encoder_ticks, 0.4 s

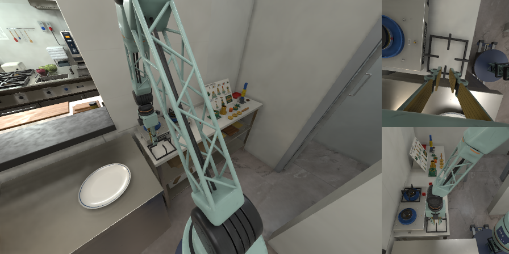R joints 19 34 120 0 26 86, 645 -209 117, 1 0 -100, -97 24 -1, 26. Torso joints 177. Base. Camera 33 142 758, 48 -62 -62, -79 -62 0
2260,2436,3412,2045,2340,3024,26,177,0,0,2048

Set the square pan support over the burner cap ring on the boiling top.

2263,2443,3409,2050,2338,3017,27,177,0,0,2048
